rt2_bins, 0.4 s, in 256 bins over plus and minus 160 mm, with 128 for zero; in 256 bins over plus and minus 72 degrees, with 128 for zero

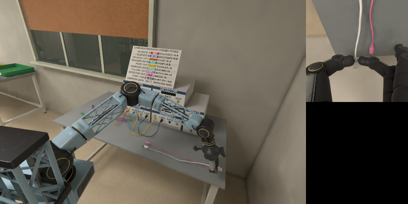R 337 -787 48, -4 -38 -92, 94 -32 9, 7, tips 0 -18 158, 30 99 175, 0 12 161, -30 105 171. Base. Camera -340 -492 774, 88 13 -45, 16 -99 4

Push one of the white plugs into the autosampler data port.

0 128 128 129 128 128 128 255 128 128 128 128 126 129 128 128 128 128 122 131 128 128 128
